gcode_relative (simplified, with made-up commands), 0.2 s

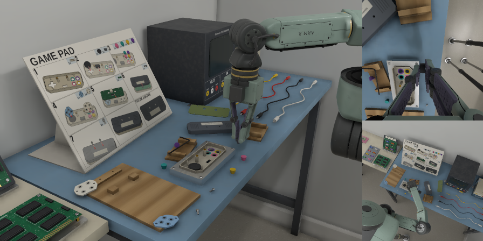R 525 -93 67, 0 1 -100, -100 -6 0, 10. Base. Camera 152 703 487, 52 -75 -41, -82 -57 0

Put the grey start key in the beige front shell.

G91 G1 X18.0 Y39.3 Z0.5 A-0.4 B1.9 C-0.5 S6.9
